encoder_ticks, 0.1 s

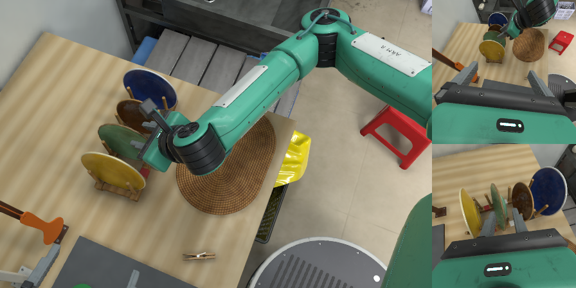R joints 66 29 -76 111 -157 91 72, 650 -83 136, 74 -7 -67, -1 -100 9, 36. L joints 50 55 -32 122 -86 70 -30, 537 174 290, 29 -73 -61, -96 -20 -22, 110. Torso joints 612. Camera 353 134 882, 19 -34 -92, -88 -48 0
2794,2375,1181,3312,262,3085,2868,36,2622,2669,1682,3431,1074,2847,1712,110,612

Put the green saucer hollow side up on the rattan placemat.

2794,2375,1179,3306,261,3077,2867,36,2622,2669,1682,3431,1074,2847,1712,110,612
